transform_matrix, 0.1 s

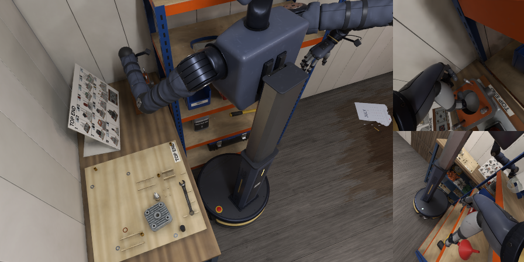R 17 -466 242, 0 0 -100, 13 99 0, 96, tips 15 -12 123, 21 106 124, 4 106 125, -13 107 122, -28 104 102. L 639 233 159, -8 -2 -100, -93 37 7, 19, tips 17 -23 106, 17 -70 108, 6 -44 74, -10 -40 66, -22 -39 59. Base. Camera -428 561 1135, 46 -30 -83, -59 -81 -4
right matrix: -0.991 0.131 -0.002 0.017 0.131 0.991 0.003 -0.466 0.002 0.003 -1.000 0.242; gripper: 0.096; thumb: 0.015 -0.012 0.123; index: 0.021 0.106 0.124; middle: 0.004 0.106 0.125; ring: -0.013 0.107 0.122; little: -0.028 0.104 0.102
left matrix: -0.363 -0.928 -0.083 0.639 -0.930 0.366 -0.024 0.233 0.052 0.069 -0.996 0.159; gripper: 0.019; thumb: 0.017 -0.023 0.106; index: 0.017 -0.070 0.108; middle: 0.006 -0.044 0.074; ring: -0.010 -0.040 0.066; little: -0.022 -0.039 0.059
base: 0.000 0.000 0.000

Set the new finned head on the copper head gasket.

left matrix: -0.363 -0.928 -0.083 0.639 -0.930 0.366 -0.024 0.233 0.052 0.069 -0.996 0.175; thumb: 0.016 -0.023 0.106; index: 0.016 -0.070 0.108; middle: 0.006 -0.044 0.073
